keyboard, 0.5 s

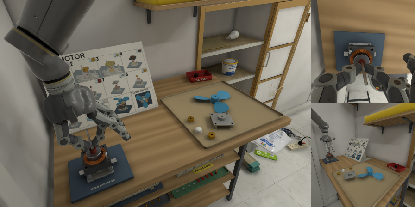R -200 363 377, 9 99 5, 90 -10 41, 2, tips 0 -14 175, 30 95 176, 0 11 177, -30 95 176. Base. Camera 488, -3 55 84, 100 5 0

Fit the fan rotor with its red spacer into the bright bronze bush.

> f8 x2
